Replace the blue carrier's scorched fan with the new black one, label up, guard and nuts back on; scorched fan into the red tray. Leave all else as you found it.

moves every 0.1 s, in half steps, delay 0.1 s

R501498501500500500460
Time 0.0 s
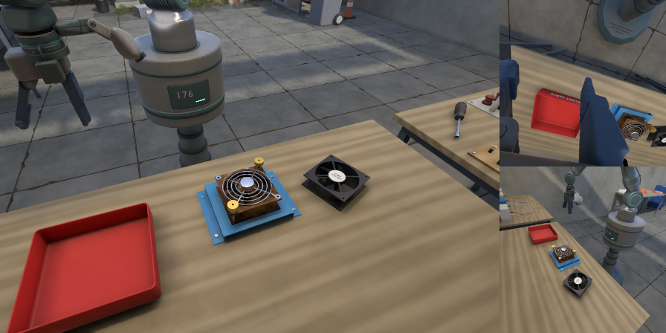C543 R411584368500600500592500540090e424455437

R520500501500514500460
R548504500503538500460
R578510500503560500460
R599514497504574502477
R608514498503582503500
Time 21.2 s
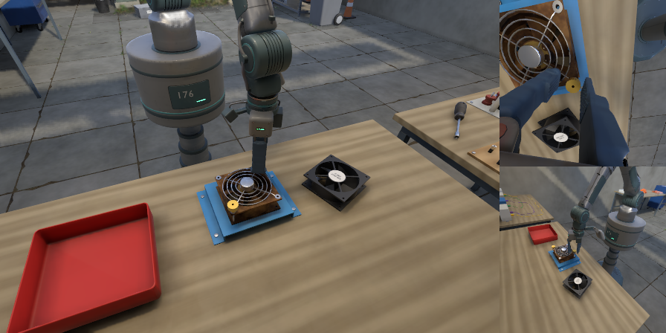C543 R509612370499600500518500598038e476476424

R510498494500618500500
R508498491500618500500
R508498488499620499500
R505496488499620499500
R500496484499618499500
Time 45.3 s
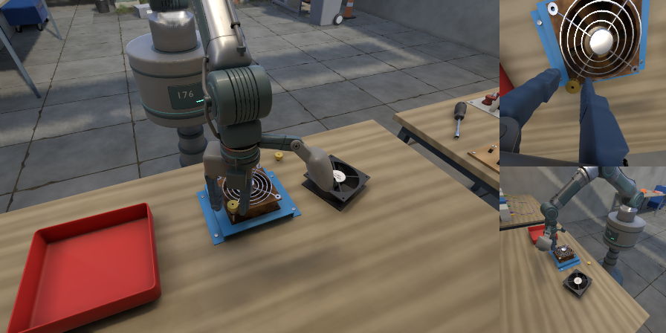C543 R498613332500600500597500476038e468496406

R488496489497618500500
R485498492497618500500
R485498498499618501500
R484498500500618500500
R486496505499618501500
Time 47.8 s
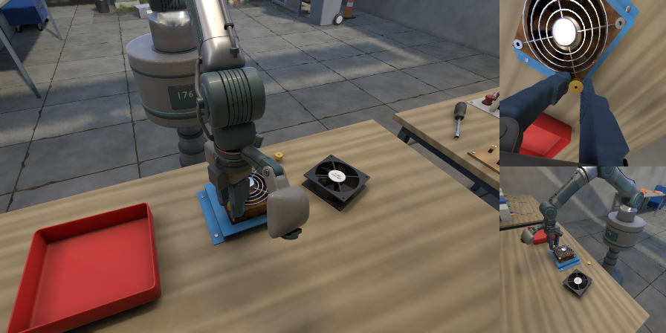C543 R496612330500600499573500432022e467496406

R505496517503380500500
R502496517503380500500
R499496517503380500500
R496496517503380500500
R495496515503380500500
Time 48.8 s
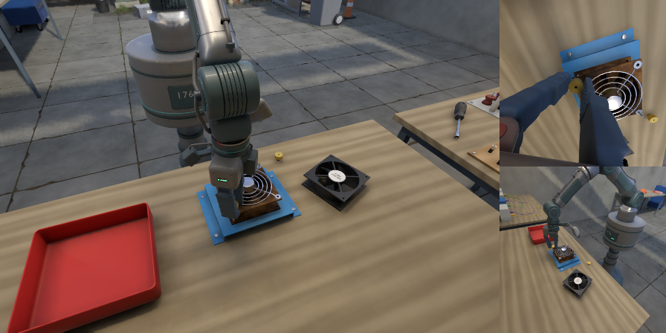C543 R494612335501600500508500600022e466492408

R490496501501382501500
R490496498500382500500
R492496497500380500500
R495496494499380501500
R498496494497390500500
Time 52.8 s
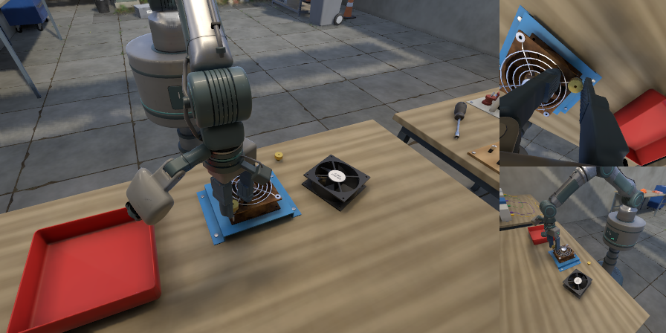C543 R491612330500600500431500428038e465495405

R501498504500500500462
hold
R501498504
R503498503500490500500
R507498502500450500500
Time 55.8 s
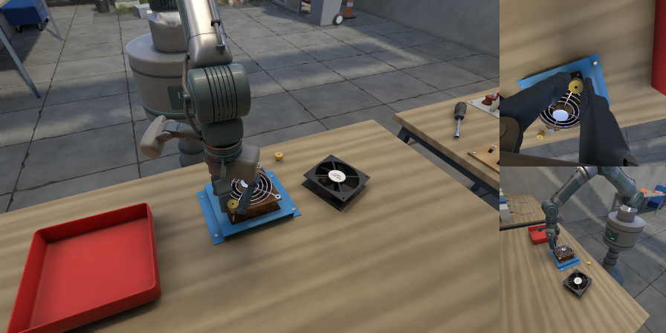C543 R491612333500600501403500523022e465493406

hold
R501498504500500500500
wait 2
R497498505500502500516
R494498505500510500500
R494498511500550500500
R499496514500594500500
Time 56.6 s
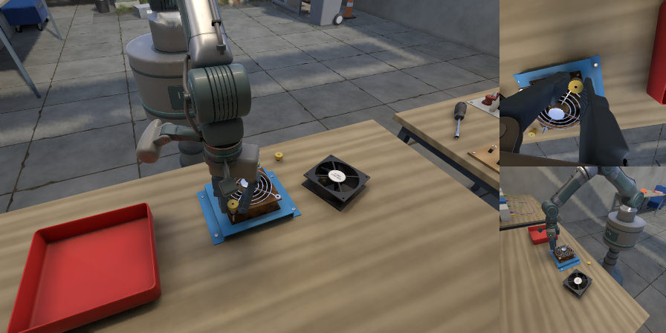C543 R491612333500600500401500514029e465493407

R508496515500616500500
R512496513500620500500
R512496511500618500500
R514496506500618500500
R515498505500618500500
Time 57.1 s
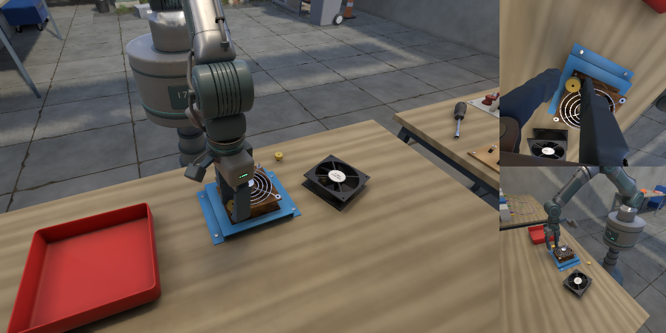C543 R492612336500600500459500591038e466491408

R515498502500620500500
R514498498500620500500
R513498494500618500500
R510498491499618501500
R509498489497618500500
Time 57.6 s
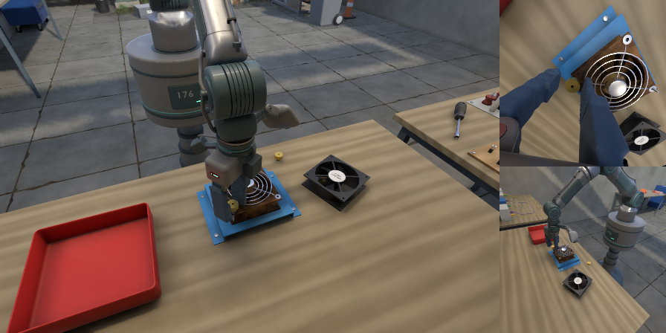C543 R496612335500600501564500577038e468493408

R506496489499618499500
R502496487499618499500
R497498487499618501500
R494498487499620501500
R492496488497620500500
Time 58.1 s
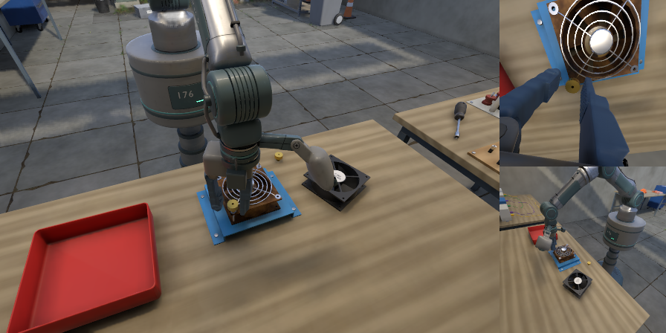C543 R497612332500600501597501477038e468496406

R489496491497618500500
R486498494499618501500
R485498495500618500500
R486498499499618501500
R486496505499618501500
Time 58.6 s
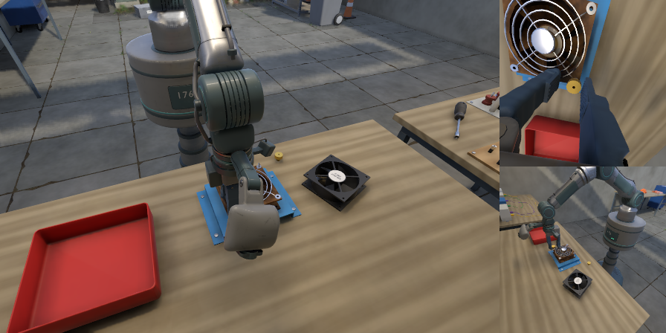C543 R495612329500600501522501402038e466498405

R487496509499618501500
R488496511499610501500
R494498508500570500500
hold
hold
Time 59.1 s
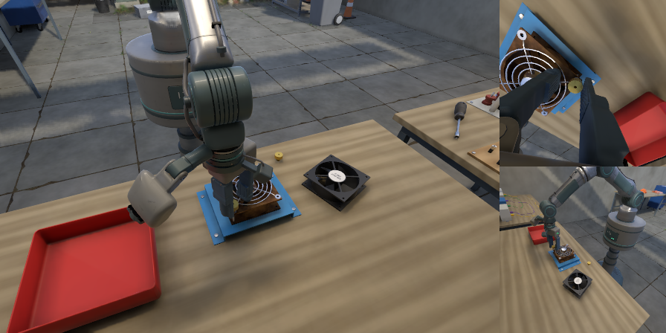C543 R492612330501600500432500427038e465495405

hold
R501496504499500501462
R501496507
hold
R502496506503490500500
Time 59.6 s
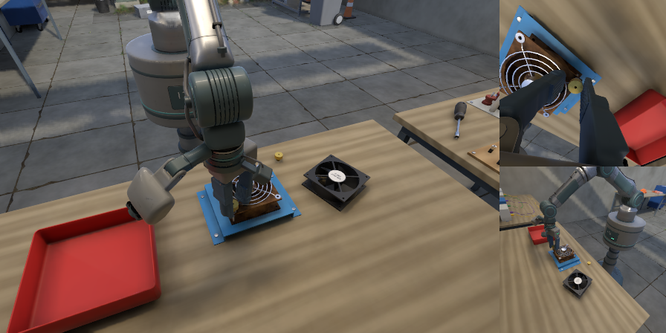C543 R492612330500600499431500428023e465495406

R505496503503450500500
R508496501501406499500
R511496501501384499500
R513496502501380499500
R514496506500380497500
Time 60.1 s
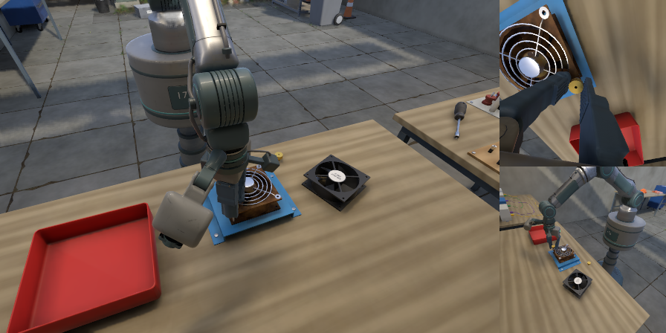C543 R493612329499600500481500402022e466496405

R512496508500380497500
R511496512501380499500
R509496513501380499500
R508496515503380500500
R505496517503380500500
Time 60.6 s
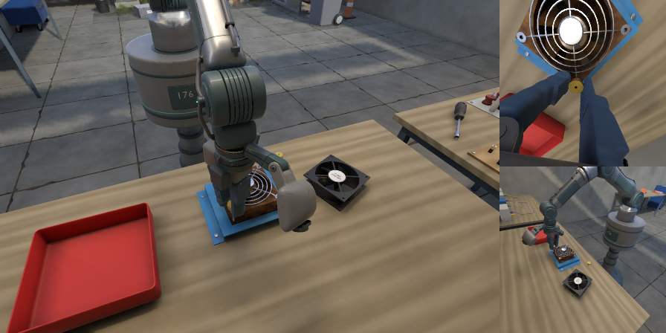C543 R496612330500600499580500440022e467496406

R502496517503380500500
R499496517503380500500
R498496515503380500500
R495496515503380500500
R492496512501380501500
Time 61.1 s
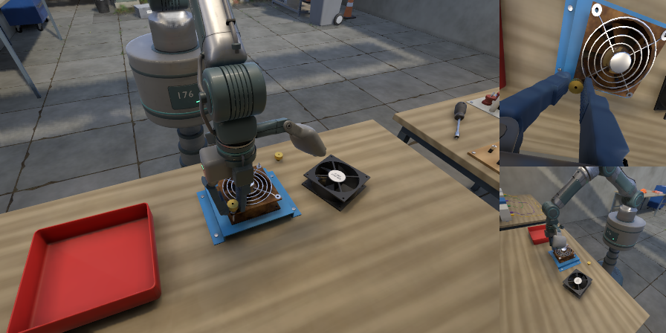C543 R496612333500600499589500546022e467493407

R491496511501382501500
R491496508501382501500
R490496506501380501500
R490496504500380500500
R490496501500380500500
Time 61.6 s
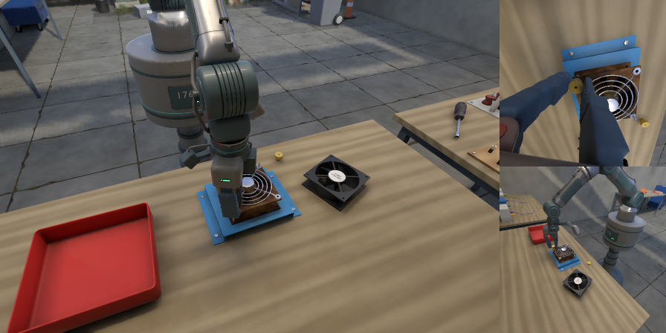C543 R494612335501600500498500600022e466492408

R492496499499380501500
R492496497499380501500
R495496494499380501500
R496496496499388501500
R499496499499430501500
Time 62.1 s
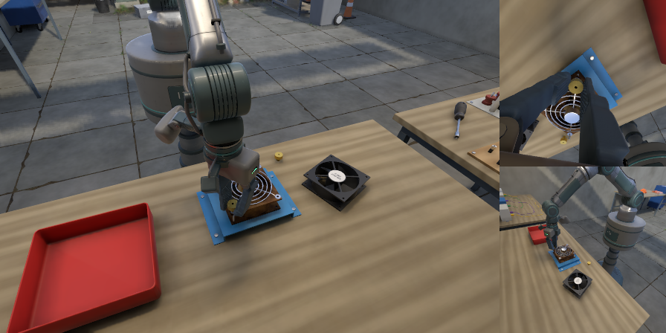C543 R491612333500600501409500542022e465493407

hold
R501496504500496500500
hold
hold
R497498505500500500516
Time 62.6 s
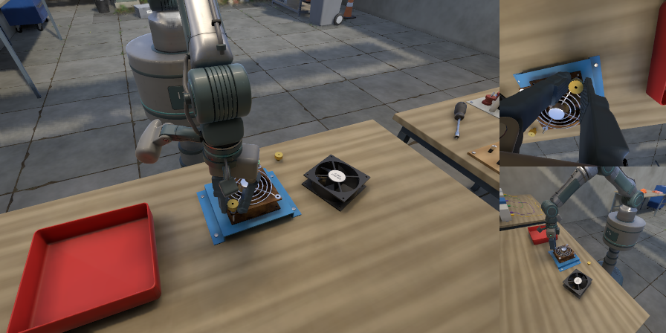C543 R491612332500600500401500512022e465493407

R495498507500508500500
R497496511500550500500
R501496513500594500500
R505498514500616500500
R510498515500618500500
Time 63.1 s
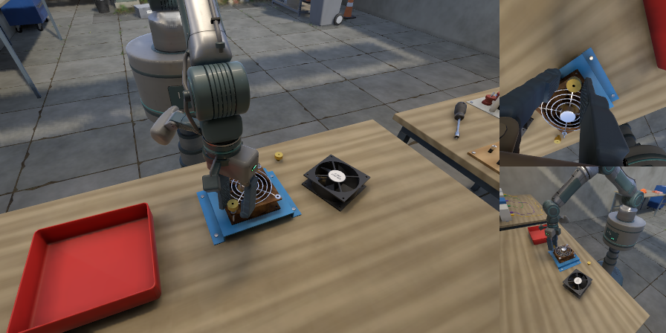C543 R491612334500600500417500555038e465492407

R513496512500618500500
R515496508500620500500
R514498504500620500500
R514498501500618500500
R514496498500618500500
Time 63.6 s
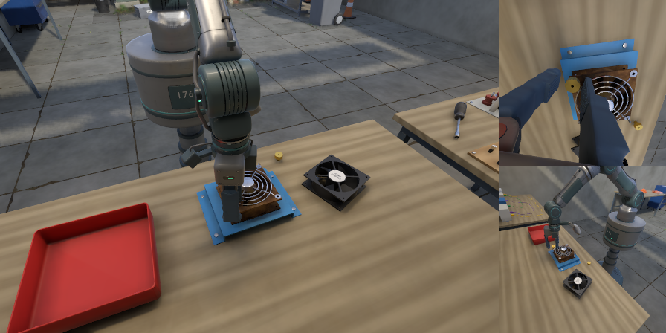C543 R494612336500600500513500599038e467491408

R514496495500618500500
R512498492499618499500
R509498489497618500500
R505498488499620501500
R502498487500620500500
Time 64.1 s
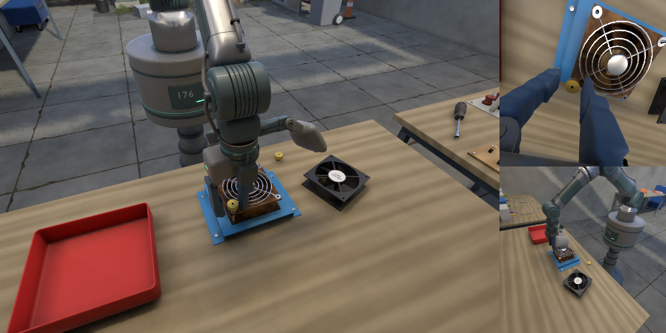C543 R497612334499600500595500532038e468494407

R497498487499618499500
R494498487497618500500
R492496488499618501500
R489496491499618501500
R486496494499618501500
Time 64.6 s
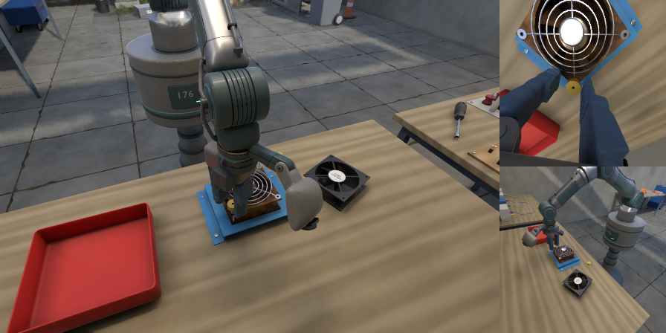C543 R497612330500600501570501429038e468497405

R485498495497618500500
R486498499497618500500
R486496505499618501500
R487496509501620501500
R488498511500612500500
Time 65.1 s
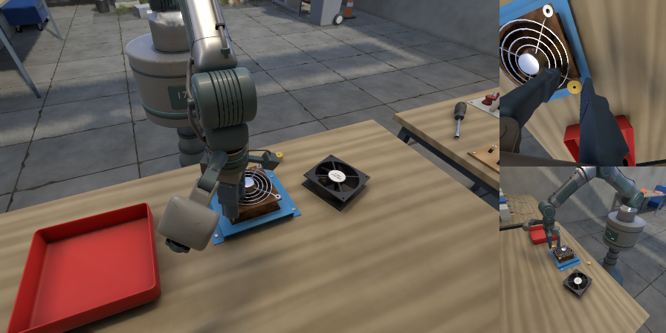C543 R493612329500600500467500406038e466497405

R494498508499568501500
R497496505500524503500
hold
R500498503500498500500
hold
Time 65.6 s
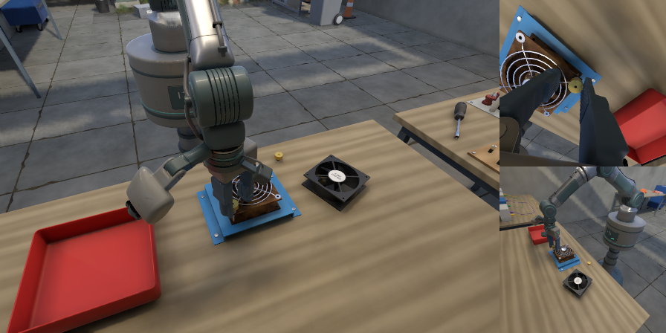C543 R491612330500600500431500428038e465495405

hold
R503498503500500500462
hold
R504498504
R504498504500492500500
R507498502500450500500
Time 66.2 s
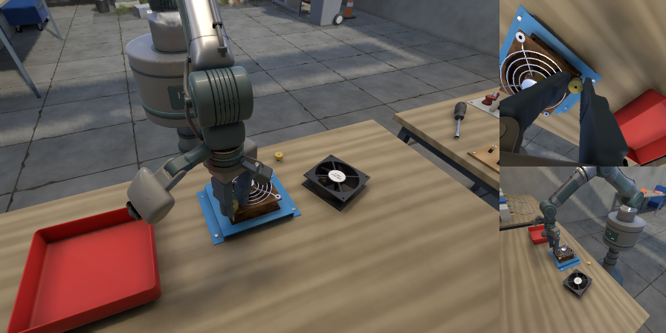C543 R492612330500600500431500427022e465495405

R510498499501406499500
R511498501501384499500
R513496502501380499500
R514496506501380499500
R512496508501380499500
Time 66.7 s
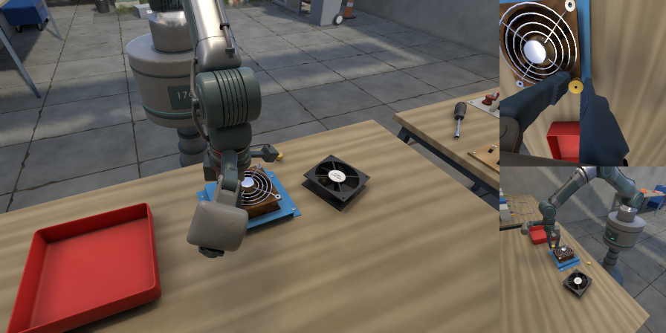C543 R494612329499600500515500401022e466496405

R512496511501380499500
R509496513501380499500
R508496515503382497500
R506496516504382499500
R502496517503382500500
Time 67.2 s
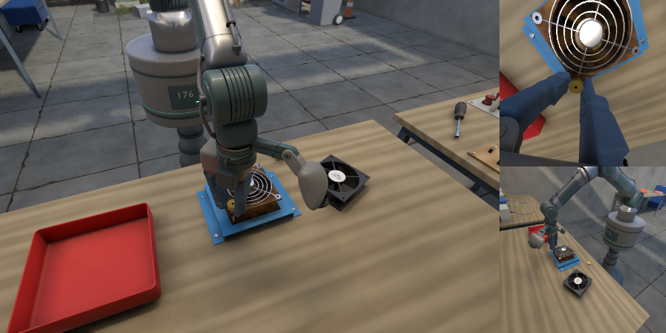C543 R496612331500600499596500470022e468495406

R499496517501380501500
R496496517501380501500
R495494515503382500500
R492494512503382500500
R491494511501382501500
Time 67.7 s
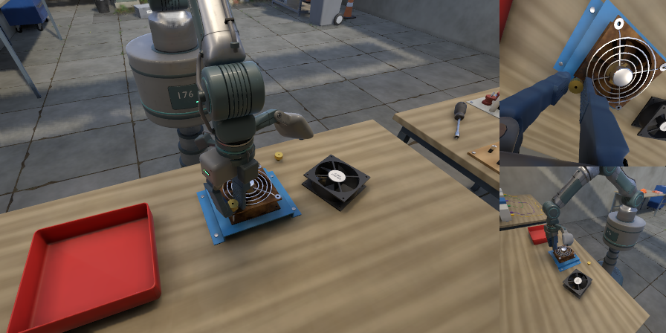C543 R496612334501600500569500573022e467493408

R490494509501382501500
R490494506501380501500
R490494504499380501500
R490494501499382501500
R490496498501382501500
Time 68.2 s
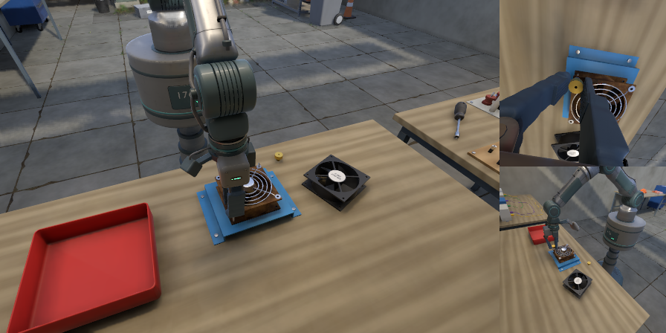C543 R493612335501600499464501593022e466491408

R493496495501382501500
R495496494500382500500
R496496493499390499500
R499498496500430500500
R500498500499474501500
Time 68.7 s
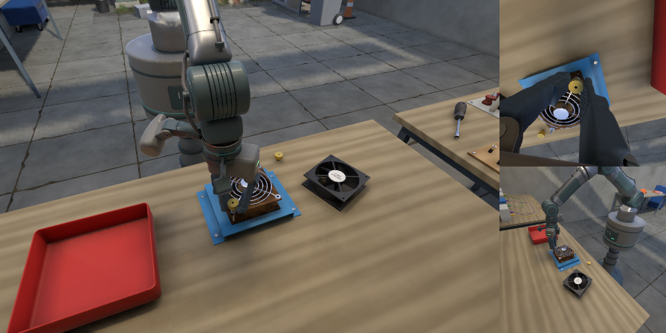C543 R491611333501600501401501516022e465492407

hold
hold
R500480503
R498466504500506500500
R488464513499534499500
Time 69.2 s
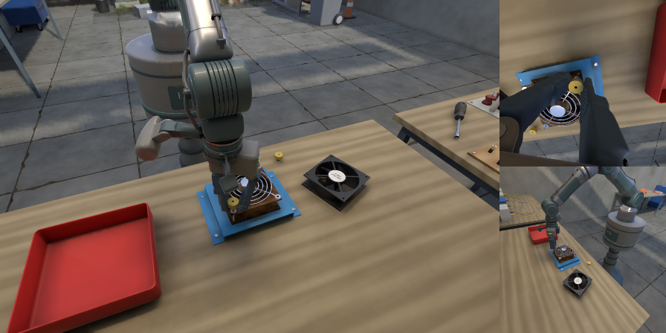C543 R491609333500600500401500512022e465492407

R473474524499564499500
R457486536499584499500
R448496541501596499500
R446500545503600500500
R446500545503600500500
